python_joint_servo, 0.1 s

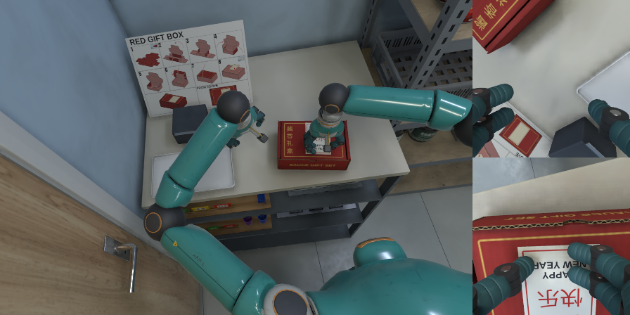R joints 115 27 -86 72 106 -83 -13, 502 50 88, 0 1 -100, 16 99 1, 29, tips 0 -24 145, 12 22 147, -12 22 146. L joints 78 68 -33 103 81 -101 -2, 535 270 180, 33 -6 -94, -60 75 -27, 65, tips 0 42 146, 12 -41 146, -12 -41 146. Torso joints 462. Base. Camera 42 249 929, 48 7 -87, -8 -99 -12
right.servo_j([2.004, 0.463, -1.497, 1.251, 1.851, -1.456, -0.231])
right.gripper.move(0.029)
right.move_thumb(0.000, -0.024, 0.145)
right.move_index(0.012, 0.022, 0.147)
right.move_middle(-0.012, 0.022, 0.146)
left.servo_j([1.360, 1.192, -0.574, 1.789, 1.406, -1.756, -0.042])
left.gripper.move(0.065)
left.move_thumb(0.000, 0.042, 0.146)
left.move_index(0.012, -0.041, 0.146)
left.move_middle(-0.012, -0.041, 0.146)
torso.move(0.462)
base.move(0.000, 0.000, 0.000)

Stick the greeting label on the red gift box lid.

right.servo_j([2.020, 0.474, -1.478, 1.255, 1.865, -1.478, -0.230])
right.gripper.move(0.033)
right.move_thumb(0.000, -0.025, 0.145)
right.move_index(0.012, 0.024, 0.147)
right.move_middle(-0.012, 0.024, 0.146)
left.servo_j([1.362, 1.194, -0.571, 1.794, 1.407, -1.758, -0.037])
left.gripper.move(0.066)
